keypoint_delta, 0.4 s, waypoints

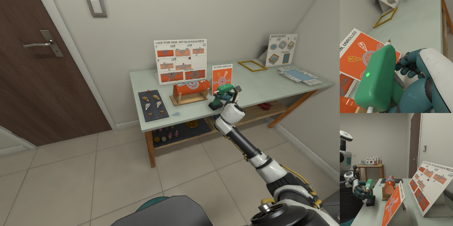R 337 406 543, -30 34 89, 95 4 30, 74, tips 15 3 125, 21 91 125, 4 91 126, -12 92 122, -28 93 108. Base. Camera 506, 4 74 68, 100 -6 0

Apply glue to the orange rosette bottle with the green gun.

R499501504505500501496499498t500503500i500495500m500495500r500495500l500496501 B500500500
